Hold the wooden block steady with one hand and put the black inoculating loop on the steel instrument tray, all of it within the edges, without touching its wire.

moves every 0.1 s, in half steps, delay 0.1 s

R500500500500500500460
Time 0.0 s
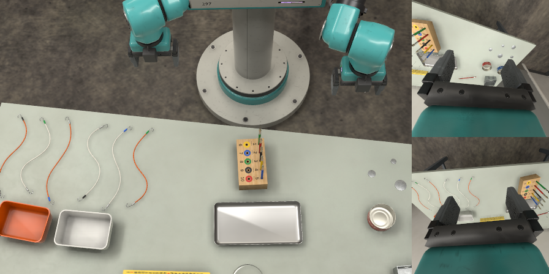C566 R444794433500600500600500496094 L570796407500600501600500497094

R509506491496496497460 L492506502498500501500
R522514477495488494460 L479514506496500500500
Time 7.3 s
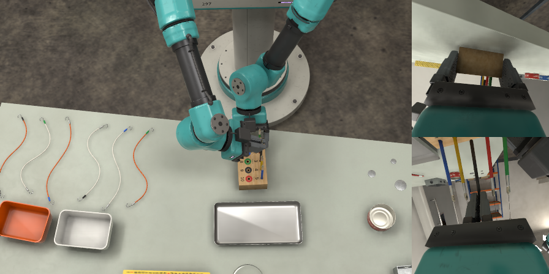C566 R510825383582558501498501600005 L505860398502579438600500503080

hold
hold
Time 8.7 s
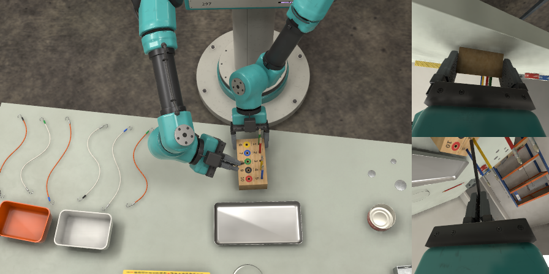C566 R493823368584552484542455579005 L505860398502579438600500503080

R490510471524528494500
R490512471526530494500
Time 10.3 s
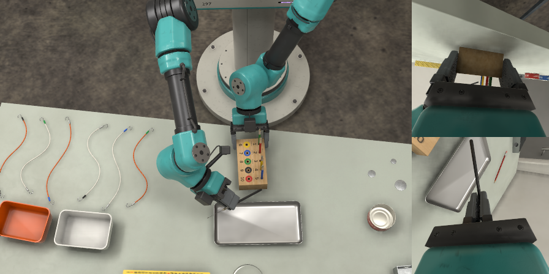C566 R491836345568562460556421473005 L505860398502579438600500503080

R511520481526528494500
R512524485525528496500
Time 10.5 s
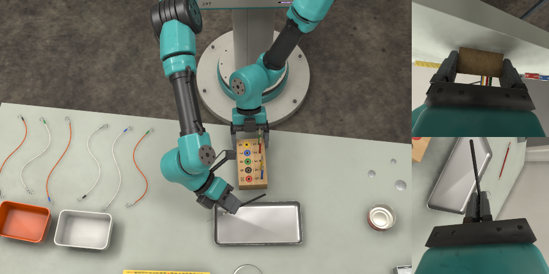C566 R492838344566564459552423463005 L505860398502579438600500503080

R515522486525530496500
R520524486526530494500
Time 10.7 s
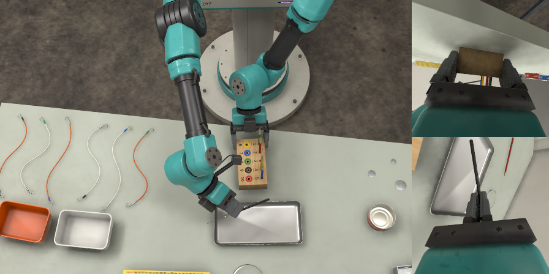C566 R494841342561567459544427447005 L505860398502579438600500503080

R520524487524528494500
R523528493526528494500
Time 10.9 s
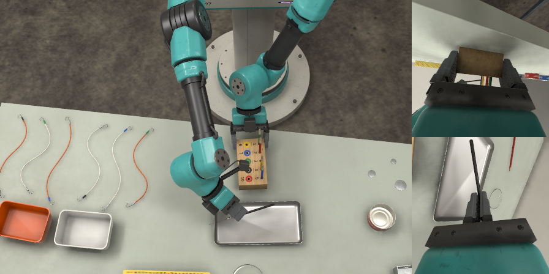C566 R495843341559569458537431439005 L505860398502579438600500503080

R528528497526528494500
R532530502524528494500
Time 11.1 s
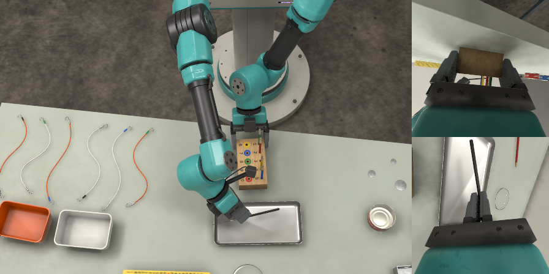C566 R499847340556572460527438426005 L505860398502579438600500503080

R532528506519522497500
R526520507513514498500
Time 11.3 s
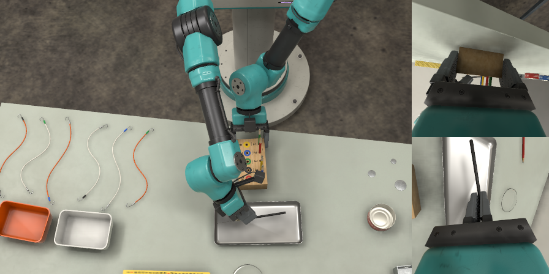C566 R502850340554574460519443420005 L505860398502579438600500503080

R516512505506508499500
hold
